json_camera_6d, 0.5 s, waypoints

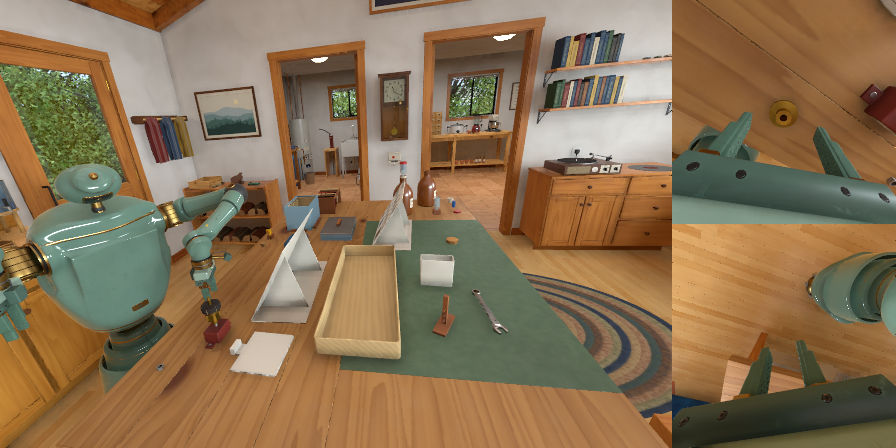R -798 266 700, 8 93 36, -37 -31 88, 33. L -459 261 1031, 8 94 35, 20 32 -92, 81. Base. Camera 630, -8 -93 -36
{"right": {"position": [-0.798, 0.266, 0.700], "rotation": [-0.926, 0.197, -0.320, -0.369, -0.306, 0.878], "gripper": 0.033}, "left": {"position": [-0.459, 0.261, 1.031], "rotation": [0.976, -0.142, 0.165, 0.203, 0.324, -0.924], "gripper": 0.081}, "base": [0.000, 0.000, 0.000]}

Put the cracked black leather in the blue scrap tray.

{"right": {"position": [-0.798, 0.266, 0.700], "rotation": [-0.926, 0.198, -0.320, -0.369, -0.305, 0.878], "gripper": 0.033}, "left": {"position": [-0.453, 0.155, 0.961], "rotation": [0.976, -0.142, 0.166, 0.204, 0.327, -0.923], "gripper": 0.082}, "base": [0.000, 0.000, 0.000]}
